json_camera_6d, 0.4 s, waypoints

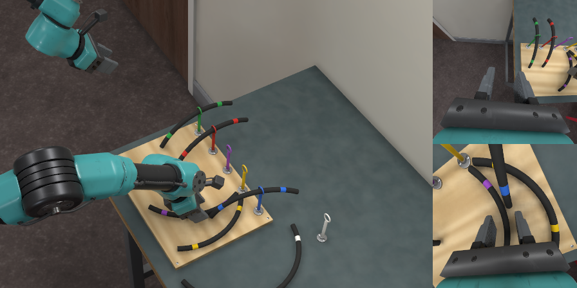R -46 162 1790, 43 50 75, 18 76 -62, 38. L -277 -211 1831, 63 25 74, 39 72 -57, 38. Camera 2328, 3 -64 -77
{"right": {"position": [-0.046, 0.162, 1.790], "rotation": [0.884, -0.403, -0.236, 0.184, 0.765, -0.617], "gripper": 0.038}, "left": {"position": [-0.277, -0.211, 1.831], "rotation": [0.673, -0.650, -0.354, 0.394, 0.720, -0.572], "gripper": 0.038}}

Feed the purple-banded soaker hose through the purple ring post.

{"right": {"position": [-0.046, 0.168, 1.797], "rotation": [0.884, -0.404, -0.235, 0.185, 0.764, -0.618], "gripper": 0.038}, "left": {"position": [-0.277, -0.211, 1.830], "rotation": [0.673, -0.650, -0.354, 0.394, 0.719, -0.572], "gripper": 0.038}}
